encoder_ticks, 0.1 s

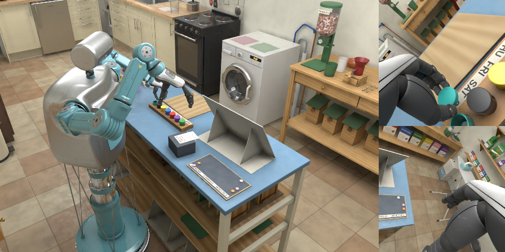R joints 114 38 -55 89 75 -113 44, 488 -230 488, 0 0 -100, 100 0 0, 96, tips 15 -12 123, 21 106 124, 4 106 125. L joints 83 127 -110 129 39 -38 63, 233 557 73, 1 1 -100, -82 -57 -1, 28, tips 15 -26 124, 24 -70 125, 6 -69 125. Torso joints 368. Base. Camera 703 -1304 1090, -12 83 -55, 99 15 0
3348,2478,1421,3065,2901,762,2552,96,15,-12,123,21,106,124,4,106,125,2993,3493,796,3513,2488,1612,2769,28,15,-26,124,24,-70,125,6,-69,125,368,0,0,2048

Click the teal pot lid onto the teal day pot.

3348,2478,1420,3064,2900,763,2552,96,15,-12,123,21,106,124,4,106,125,2973,3555,786,3552,2476,1639,2757,14,19,-59,111,21,-52,119,6,-54,119,368,0,0,2048
